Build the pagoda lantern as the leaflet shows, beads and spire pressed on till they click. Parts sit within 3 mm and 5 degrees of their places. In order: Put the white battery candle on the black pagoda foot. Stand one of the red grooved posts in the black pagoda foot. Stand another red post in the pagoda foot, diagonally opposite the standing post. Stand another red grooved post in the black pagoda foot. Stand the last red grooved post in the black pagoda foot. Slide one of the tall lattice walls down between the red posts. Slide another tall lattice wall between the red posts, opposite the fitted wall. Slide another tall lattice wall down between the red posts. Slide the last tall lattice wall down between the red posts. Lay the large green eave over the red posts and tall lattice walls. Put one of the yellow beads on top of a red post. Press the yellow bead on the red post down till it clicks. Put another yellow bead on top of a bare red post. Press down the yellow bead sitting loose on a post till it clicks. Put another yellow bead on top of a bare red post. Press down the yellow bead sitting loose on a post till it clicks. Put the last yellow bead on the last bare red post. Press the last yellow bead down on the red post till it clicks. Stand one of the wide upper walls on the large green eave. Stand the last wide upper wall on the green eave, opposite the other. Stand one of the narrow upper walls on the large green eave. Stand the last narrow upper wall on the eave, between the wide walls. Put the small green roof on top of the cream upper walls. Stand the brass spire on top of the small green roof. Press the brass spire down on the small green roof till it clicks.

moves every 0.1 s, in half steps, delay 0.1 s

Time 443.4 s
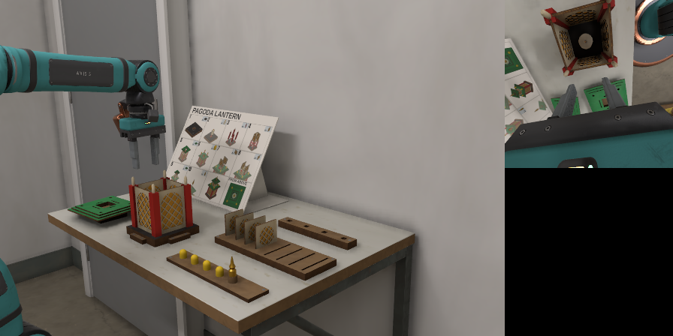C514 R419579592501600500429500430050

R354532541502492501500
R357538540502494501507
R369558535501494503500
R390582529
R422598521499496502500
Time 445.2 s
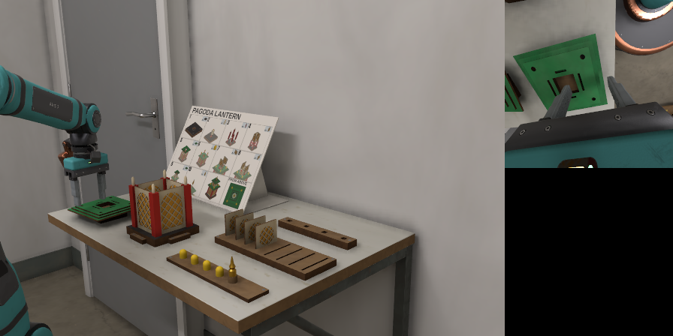C514 R381608603500600500434500425067

R497544497
R497530497
hold
R499502497
hold
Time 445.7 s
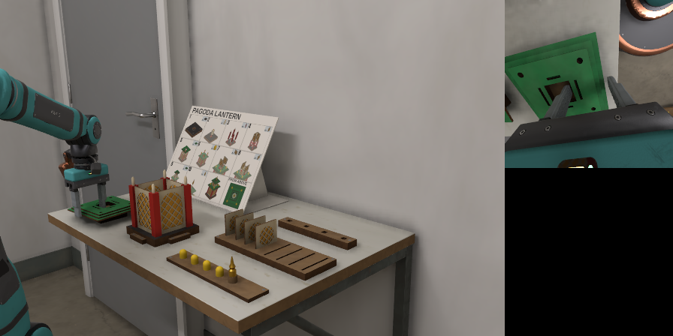C514 R381614603500600500434500425067

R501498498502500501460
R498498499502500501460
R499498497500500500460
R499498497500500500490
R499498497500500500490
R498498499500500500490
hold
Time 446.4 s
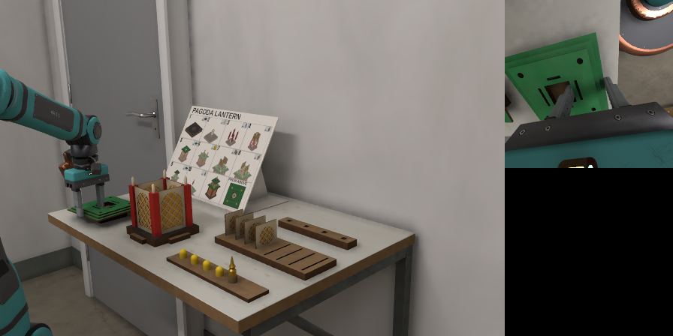C514 R381614603500600500434500425056

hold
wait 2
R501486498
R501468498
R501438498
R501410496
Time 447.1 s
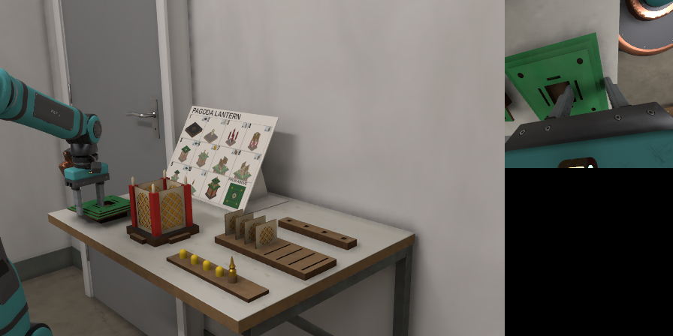C514 R381611603500600500434499425056

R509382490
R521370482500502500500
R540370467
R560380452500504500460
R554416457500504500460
